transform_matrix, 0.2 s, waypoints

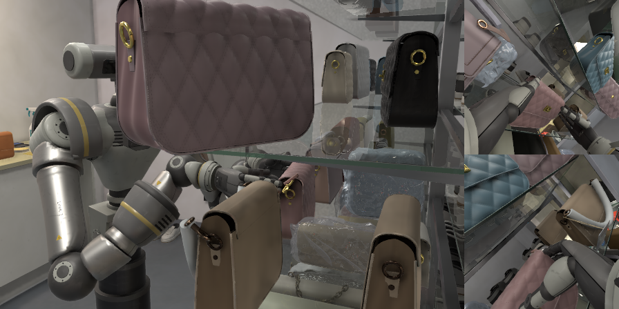R 564 -8 122, 67 74 -6, 74 -67 -4, 81, tips 13 -11 103, 18 90 104, 4 90 105, -10 90 102, -24 88 86. L 464 113 101, 21 -98 -1, -97 -21 -9, 25, tips 47 -87 63, 23 -120 81, 8 -130 84, -14 -120 83, -34 -104 71. Camera 1034 -716 339, -62 76 -19, 78 63 0
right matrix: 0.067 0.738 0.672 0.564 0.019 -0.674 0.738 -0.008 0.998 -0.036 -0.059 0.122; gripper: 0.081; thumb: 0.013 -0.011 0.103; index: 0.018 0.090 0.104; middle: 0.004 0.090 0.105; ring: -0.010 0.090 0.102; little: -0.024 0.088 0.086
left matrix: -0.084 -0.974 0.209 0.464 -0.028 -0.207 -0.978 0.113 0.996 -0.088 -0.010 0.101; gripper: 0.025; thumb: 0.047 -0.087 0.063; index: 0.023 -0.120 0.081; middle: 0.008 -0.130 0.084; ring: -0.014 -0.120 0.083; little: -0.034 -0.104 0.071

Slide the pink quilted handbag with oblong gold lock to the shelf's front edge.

right matrix: 0.068 0.748 0.660 0.563 0.019 -0.662 0.749 -0.004 0.998 -0.038 -0.059 0.122; gripper: 0.073; thumb: 0.013 -0.010 0.103; index: 0.018 0.080 0.107; middle: 0.004 0.085 0.106; ring: -0.010 0.088 0.102
left matrix: -0.084 -0.981 0.178 0.462 -0.025 -0.176 -0.984 0.109 0.996 -0.087 -0.010 0.101; gripper: 0.011; thumb: 0.047 -0.087 0.062; index: 0.022 -0.120 0.081; middle: 0.006 -0.119 0.095; ring: -0.015 -0.120 0.083
